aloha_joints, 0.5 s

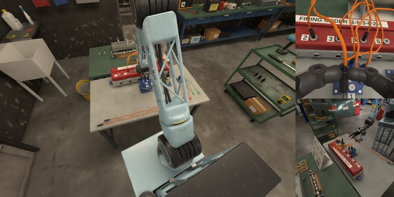R joints 2 30 -11 125 -1 -21 93, 763 -151 292, 70 -19 -69, -22 -97 6, 7, tips 0 -17 157, 30 98 175, 0 13 159, -30 95 177. Torso joints 632. Base. Camera 5 169 974, 53 -27 -81, -45 -89 0
[0.028, 0.530, -0.187, 2.185, -0.013, -0.369, 1.630, 0.04, 0.000, -0.017, 0.157, 0.030, 0.098, 0.175, 0.000, 0.013, 0.159, -0.030, 0.095, 0.177, 0.632, 0.000, 0.000, 0.000]

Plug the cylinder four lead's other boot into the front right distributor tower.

[0.178, 0.699, -0.165, 2.289, -0.115, -1.105, 1.682, 0.00, 0.000, 0.001, 0.146, 0.030, 0.094, 0.177, 0.000, -0.015, 0.139, -0.030, 0.094, 0.177, 0.632, 0.000, 0.000, 0.000]
